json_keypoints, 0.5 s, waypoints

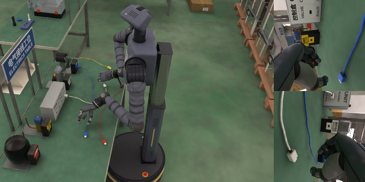R 295 -267 70, 32 -69 -65, 91 42 0, 24, tips 16 20 125, 15 74 126, 6 44 74, -10 40 66, -22 39 59. L 384 201 72, 17 74 -65, -97 22 0, 24, tips 15 -20 124, 15 -74 126, 6 -44 74, -10 -40 66, -21 -39 59. Base. Camera 158 1471 1481, -6 -75 -66, -100 2 7
{"right": {"points": [255.9, -184.5, 147.8, 274.8, -276.6, 70.0, 314.3, -258.3, 70.1], "thumb": [15.5, 20.1, 124.6], "index": [15.0, 73.5, 125.6], "middle": [6.5, 43.7, 74.2], "ring": [-9.6, 40.1, 65.9], "little": [-21.7, 39.5, 59.1]}, "left": {"points": [363.3, 111.8, 149.4, 362.3, 205.9, 71.7, 404.7, 196.2, 71.6], "thumb": [14.9, -20.3, 124.3], "index": [15.1, -74.0, 125.9], "middle": [6.3, -43.5, 74.0], "ring": [-9.8, -39.9, 66.2], "little": [-21.1, -39.0, 59.3]}, "base": [0.0, 0.0, 0.000]}

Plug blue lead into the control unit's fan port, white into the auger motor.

{"right": {"points": [245.0, -162.3, 139.7, 253.2, -256.3, 62.4, 294.5, -242.6, 62.4], "thumb": [15.4, 20.2, 124.6], "index": [14.9, 73.3, 125.6], "middle": [5.7, 43.8, 74.2], "ring": [-9.6, 40.0, 65.8], "little": [-20.9, 39.6, 58.4]}, "left": {"points": [362.4, 144.2, 140.6, 344.1, 236.8, 63.4, 387.4, 235.1, 63.3], "thumb": [14.8, -20.4, 124.3], "index": [15.1, -73.8, 125.9], "middle": [6.3, -43.7, 74.3], "ring": [-9.9, -39.9, 65.6], "little": [-20.8, -39.0, 59.3]}, "base": [0.1, 0.0, 0.000]}
